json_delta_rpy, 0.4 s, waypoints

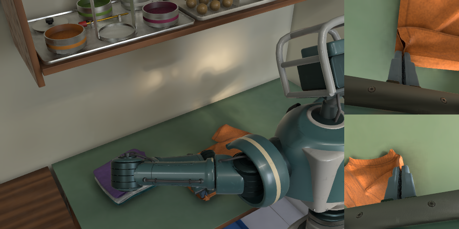R 304 -206 44, 25 0 -97, -97 3 -25, 3. L 307 186 44, 25 -8 -97, -5 -100 7, 3. Base. Camera -451 717 1075, 70 -39 -59, -51 -86 -4

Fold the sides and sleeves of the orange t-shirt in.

{"right": {"position": {"x": -23.0, "y": -0.6, "z": -14.2}, "rotation": {"roll": -0.3, "pitch": 1.7, "yaw": 0.0}, "grip": 0.00}, "left": {"position": {"x": -24.2, "y": 0.5, "z": -13.8}, "rotation": {"roll": 0.2, "pitch": 1.4, "yaw": 0.1}, "grip": 0.03}, "base": {"forward": 0.1, "left": 0.0, "turn_left": 0.0}}
